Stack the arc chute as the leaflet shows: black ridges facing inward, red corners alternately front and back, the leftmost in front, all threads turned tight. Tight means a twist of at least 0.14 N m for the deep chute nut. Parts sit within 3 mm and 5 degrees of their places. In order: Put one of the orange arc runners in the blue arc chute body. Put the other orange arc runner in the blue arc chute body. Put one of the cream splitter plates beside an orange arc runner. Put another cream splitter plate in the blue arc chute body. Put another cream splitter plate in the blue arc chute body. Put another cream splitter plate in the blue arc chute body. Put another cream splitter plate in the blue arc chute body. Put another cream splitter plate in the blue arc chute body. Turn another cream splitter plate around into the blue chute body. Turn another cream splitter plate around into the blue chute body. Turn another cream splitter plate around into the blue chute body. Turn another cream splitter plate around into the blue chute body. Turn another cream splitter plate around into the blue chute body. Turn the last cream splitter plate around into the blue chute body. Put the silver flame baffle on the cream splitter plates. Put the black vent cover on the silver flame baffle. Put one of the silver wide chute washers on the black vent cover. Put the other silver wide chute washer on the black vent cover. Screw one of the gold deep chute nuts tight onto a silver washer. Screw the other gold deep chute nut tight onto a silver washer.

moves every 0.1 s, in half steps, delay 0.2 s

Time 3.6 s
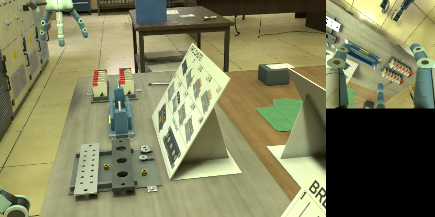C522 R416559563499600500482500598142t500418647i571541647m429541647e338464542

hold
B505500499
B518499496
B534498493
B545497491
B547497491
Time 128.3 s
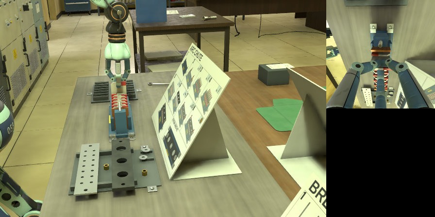C522 R458603571496600495592502462000t500493645i505502645m490506646e399481555

R499528498502500501500t500512493i484491488m518490488
R500522500t500504498i494497497m506496497
R500508500t500499500i501501500m499500500
R500502500t500497500i503502500m498501500
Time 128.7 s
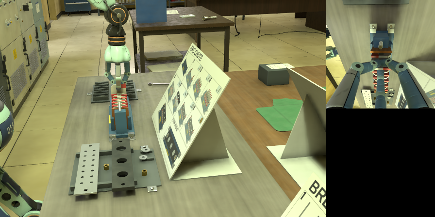C522 R457606571495600496593503462001t500493645i505502645m490506646e400483555

Rt500497500m498501500
hold
hold
Rt500498500i503502500m501500499
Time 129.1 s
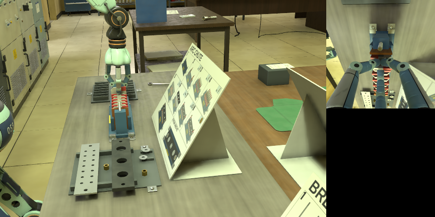C522 R457608571495600496592503462007t500490645i508504645m487508647e401483555

Rt500497501i504502501m501500500
R500496500t500492501i508505501m496502500
R500478500t500487501i512507501m490505500
R500460500500496500500m491505500
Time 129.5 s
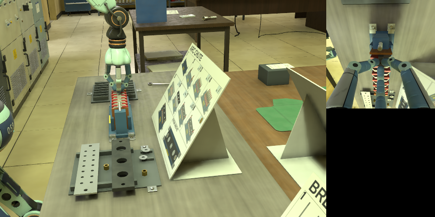C522 R457608571495600497592503462010t500487646i511505646m487508646e401483555

R499460496501486498500
R502468491501474498500
R505474486503458497500t500499500i501501500
R506478484505444497500
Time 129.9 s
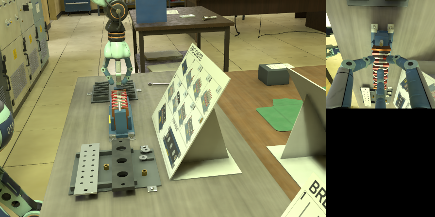C522 R457601571496600497594502467034t500475647i522512646m478512646e397480554

R504484484503446497500
R505490486503456497500
R504494493502474499500
R501498498
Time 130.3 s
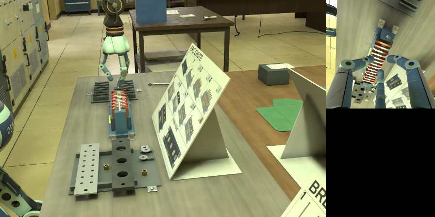C522 R459596568500600499600500503036t500474647i522513647m478513646e394477551

hold
hold
R497500472t500494500i505503500m495503500
R494500439t500482500i515509500m484509500
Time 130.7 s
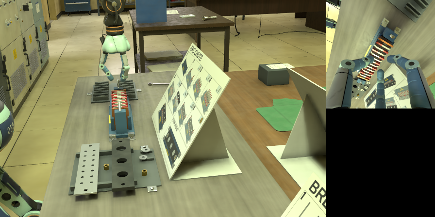C522 R459595567500600500599500514036t500474647i522513647m478513646e393477551

R491500411t500477500i520512500m480512500
R489500391
R487500381
R486502379
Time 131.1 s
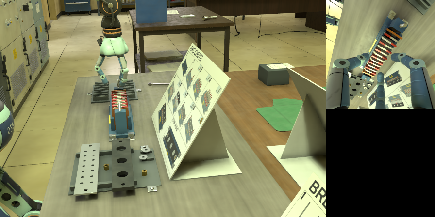C522 R458595555500600500599500514065t500458647i535520647m465520647e392476546

R488502381
R488500379
R486500379
R486500378
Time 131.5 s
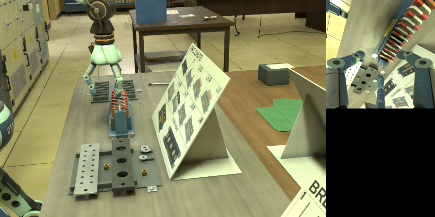C522 R456596529500600501599500514084t500450647i543525647m457525646e391475537

R488500381
R488500381
R487502377
R487506383
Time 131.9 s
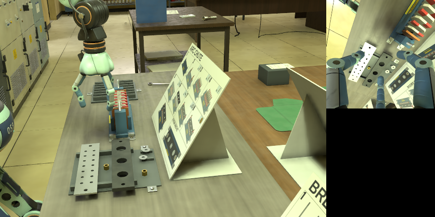C522 R453595502500600501599500514084t500450647i543525647m457525646e391476527

R489522397
R492542415
R497566449
R501580481
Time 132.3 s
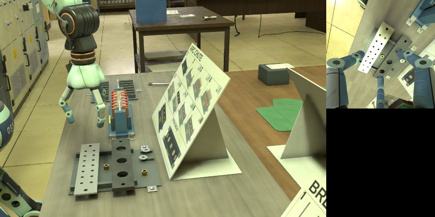C522 R451598477500600501599500514084t500450647i543525647m457525646e394481515

R501574496
R500556500
R501530502
R501510502
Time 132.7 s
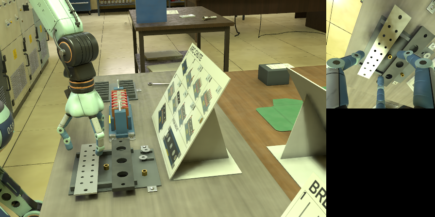C522 R450613470500600501599500514084t500450647i543525647m457525646e401489507

hold
hold
R500516500t500501500
R502532499
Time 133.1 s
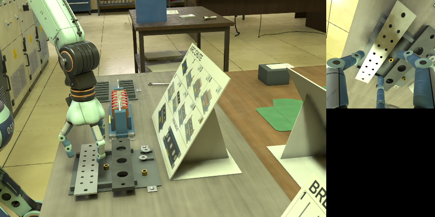C522 R450617470500600500599500514084t500450647i543525647m457525646e402491507

R502536499
R502532499
R500526500
R500522500
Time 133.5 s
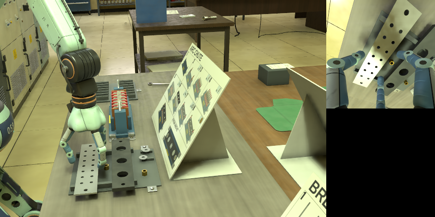C522 R451622470500600500599500514083t500451647i543525647m457525646e405494505

R500512500
hold
hold
Rt500512500i490494500m510494500
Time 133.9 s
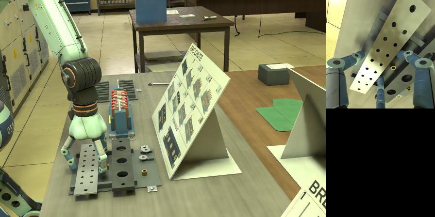C522 R451627470500600500599500514083t500451647i543525647m457525646e407497504

R500502500
Rt500511500i490494500m510494500
Rt500502499i499498499m500498499
Rt500506498i497495499m503495499
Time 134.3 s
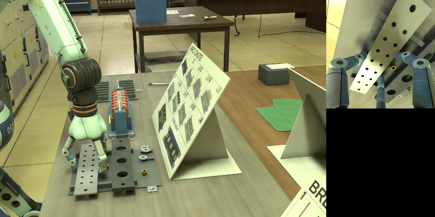C522 R451627470500600500599500514071t500457647i537523647m463523647e407497504

hold
Rt500509499i495493499m505494499
Rt500509499
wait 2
R502480501i497493499m503493499
R507460504
R524446512
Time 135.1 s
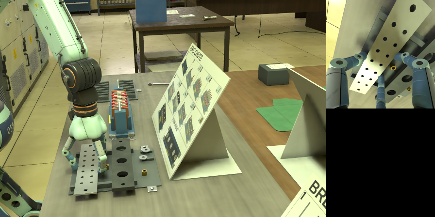C522 R451627470500600500599500514069t500456647i535522647m465522646e407497504

R545436519
R560422523
R566412530
R566410538
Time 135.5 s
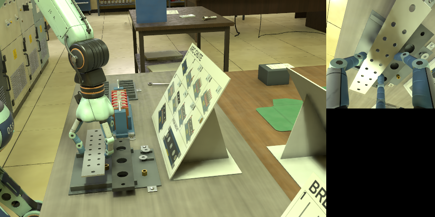C522 R458614473500600500599500514069t500456647i536522647m465521646e405492508

R557420551i498493499m502493499
R535444577
R511472603
R494488618
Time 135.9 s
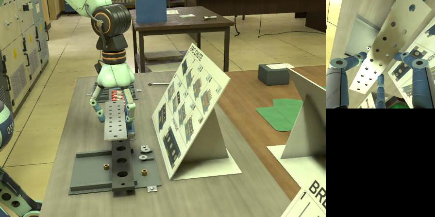C522 R471596483500600500599500514069t500456647i536522647m464521646e404488515

R487496620
R484500618
R484500618
R485500620
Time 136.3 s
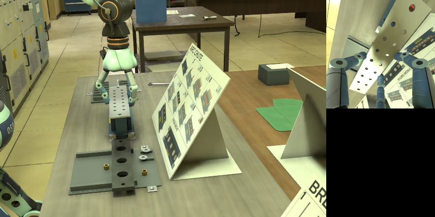C522 R469594509500600499599500514069t500456647i536521646m464521646e400482527

R486500618
R486498618
R485500614
R486502595
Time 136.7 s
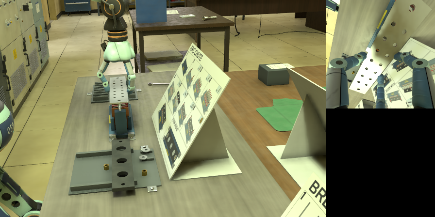C522 R466594535500600499599500514069t500456647i536521646m464521646e396478538

R489506575
R497520542
R500530515
R501522502
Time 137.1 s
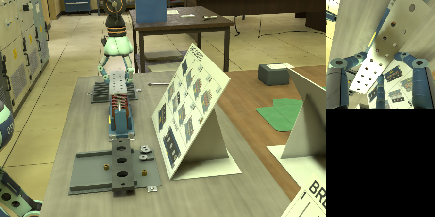C522 R463595554500600499599500514069t500456647i536521646m464521646e395477546

hold
hold
hold
R498504501501500502500
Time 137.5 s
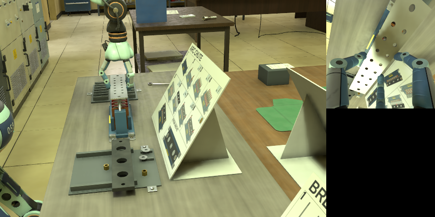C522 R463599555500600500599500514069t500456647i536521646m464521646e397479547

R498510501499500504500
R500512500
R500510500
R499508498
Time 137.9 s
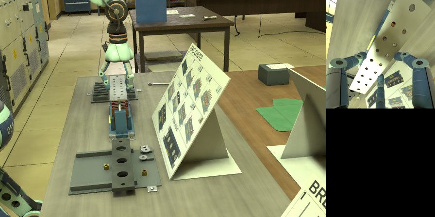C522 R462600555498600500599502514069t500456647i536521646m464521646e398480547

R499508498
hold
hold
hold
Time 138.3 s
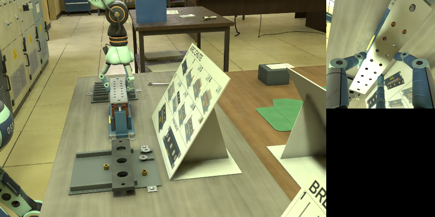C522 R462602555498600500599502514069t500456647i536521646m464521646e399481547

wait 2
R500494500
R500486500
R500482500
R500484500
R501490502
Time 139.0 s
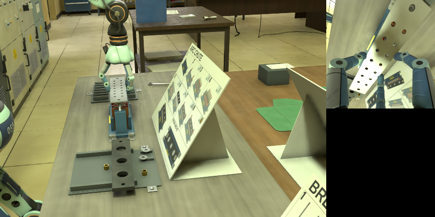C522 R462601555498600500599502514069t500456647i536521646m464521646e399480547

hold
hold
hold
R499506498
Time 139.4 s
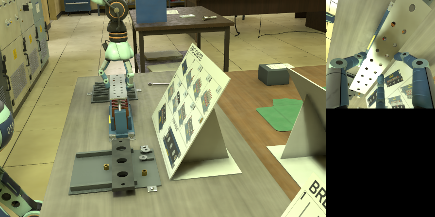C522 R462599555498600500599502514069t500456647i536521646m464521646e397479547

R499510498
R500510500500498500500
R500510500
R500510500
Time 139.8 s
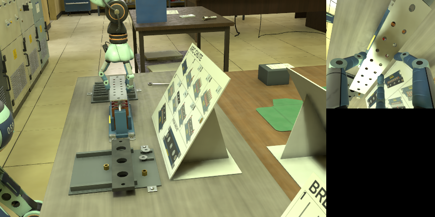C522 R462600555498600500599502514069t500456647i536521646m464521646e398480547

R500508500
R500504500
hold
hold
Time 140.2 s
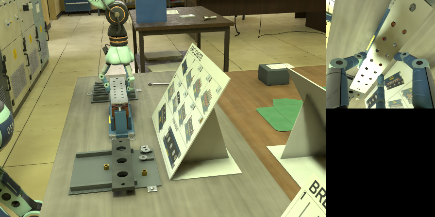C522 R462602555498600500599502515069t500456647i536521646m464521646e399481547

R500494500
R500486500498500501500
R500484500
R500484500
hold
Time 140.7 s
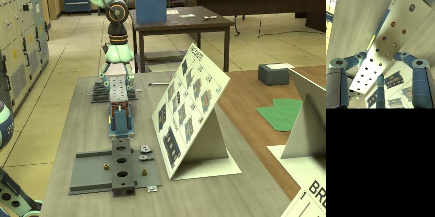C522 R462600555498600499599502515069t500456647i536521646m464521646e399480547

hold
hold
R500504500500502500500
R502508501501502502500
R502510501
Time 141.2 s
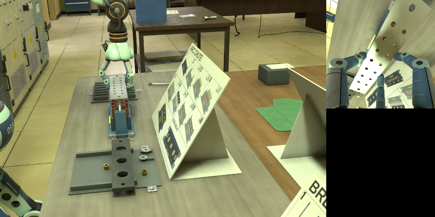C522 R462599555498600499599502515069t500456647i536521646m464521646e398480547

R500510500
R498510501
R500508500
hold
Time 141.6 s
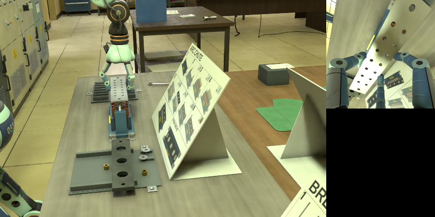C522 R463601555497600499599503514069t500456647i536521646m464521646e399481547

hold
hold
R500512500
R500526500
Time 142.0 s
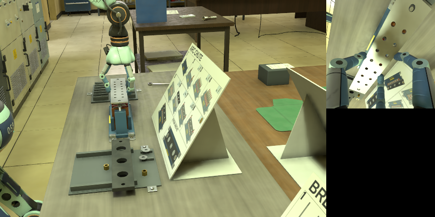C522 R463602555497600499599503514069t500456647i536521646m464521646e400481547

R500532500
R500530500t500507499i499495500m502495500
R500518500t500502500i500498500m501498500
R500506500t500499500i501500500m499501500
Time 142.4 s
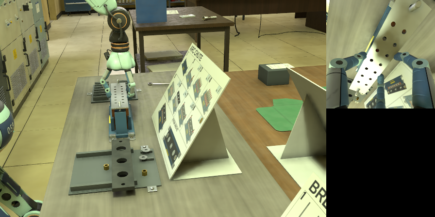C522 R463608555497600499599503514069t500456647i536521646m464521646e402483547

Rt500497500i503502500m497502500
Rt500495500i505503500m495502500
Rt500494500i507504500m493503500
Rt500497500i505502500
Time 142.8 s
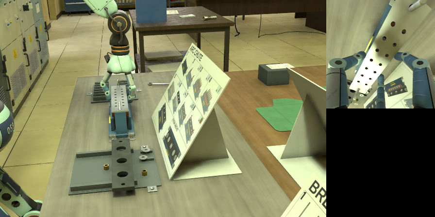C522 R463609555497600499599503514074t500453647i538523647m463522647e404484547

R500496500t500500499
R498474501499500498500
R499450496
R500438471501500498500
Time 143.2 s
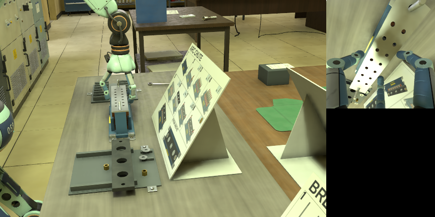C522 R463608555497600499599503514084t500449647i543525647m457525647e403484547

R505442443503500495500
R509464412
R512488391
R514500382
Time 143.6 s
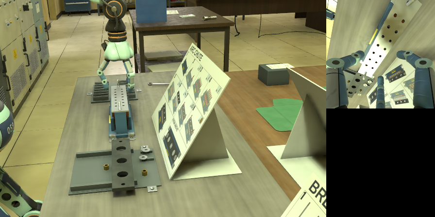C522 R464596547501600500599499514084t500450646i543525647m457525647e396478544

R512502383
R512502383498500501500
R512500383
R512500383
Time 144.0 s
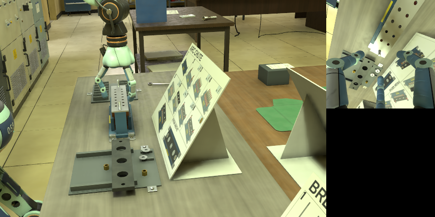C522 R467596521500600501599500514084t500450646i543525647m457525647e398480534

R514500382
R513500380
R510504385
R510520398
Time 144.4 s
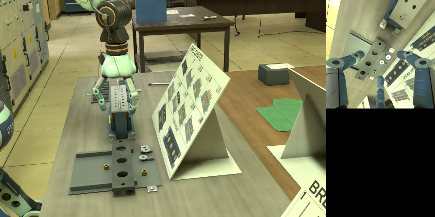C522 R470596495500600501599500514084t500450646i543525647m457525647e402484523

R509540419
R507564450
R503578481
R501572498
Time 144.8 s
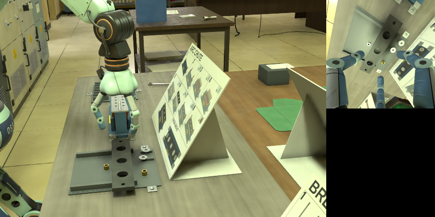C522 R472602474500600501599500514084t500450646i543525647m457525646e407493512

R501552502
R500528500
R500510500
hold
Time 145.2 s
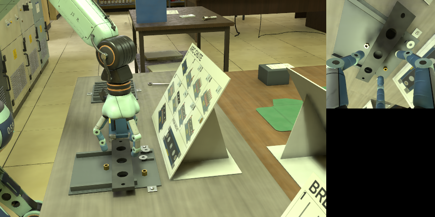C522 R472616473500600501599500514084t500450646i543525647m457525647e412500508

hold
R502516493t500501500m501500500
R505532486
R505538486
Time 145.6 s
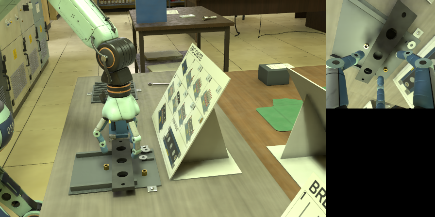C522 R473617473500600500599500514084t500450646i543525647m457525647e412501508

R503536489
R502530493
R501524498
R500514500
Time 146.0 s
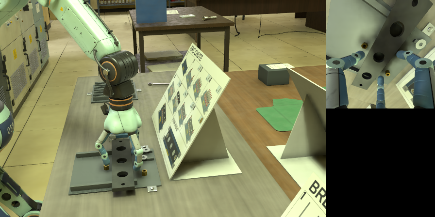C522 R473625470500600500599500514083t500450646i543525647m457525647e415506505

hold
R500500500
Rt500512500i490494500m510494500
hold
Rt500511500i490494500m510494500
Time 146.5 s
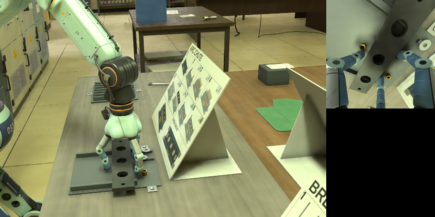C522 R474627470500600500599500514083t500450646i543525647m457525647e416508504

Rt500502499i499498499m501498499
Rt500505499i496495499m504495499
hold
Rt500509499i494494499m505494499
Ri495494499m505494499
